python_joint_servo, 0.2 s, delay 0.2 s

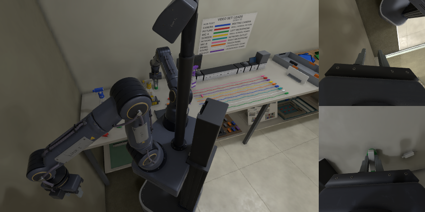R joints 35 58 -18 58 0 52 13, 471 -586 49, 0 0 -100, 83 56 0, 16. L joints 65 -14 8 114 -10 64 61, 190 469 321, 0 0 -100, -91 -41 0, 36. Torso joints 577. Base. Camera -215 493 970, 38 -62 -69, -87 -49 -3
right.servo_j([0.617, 1.006, -0.306, 1.006, 0.005, 0.908, 0.219])
right.gripper.move(0.016)
left.servo_j([1.136, -0.245, 0.147, 1.988, -0.175, 1.110, 1.063])
left.gripper.move(0.036)
torso.move(0.577)
base.move(0.000, 0.000, 0.000)

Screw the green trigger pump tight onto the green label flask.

right.servo_j([0.556, 0.901, -0.313, 1.073, -0.023, 0.958, 0.202])
right.gripper.move(0.008)
